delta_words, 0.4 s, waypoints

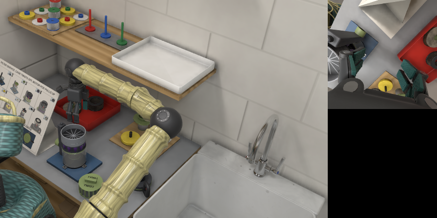R -276 1089 1431, 1 100 1, 21 -1 98, 92. Base. Camera 1261, 6 58 81, 100 -10 0

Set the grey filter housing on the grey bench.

R right 3 up 36 near 70 tipnear 1 open 20 B500500500
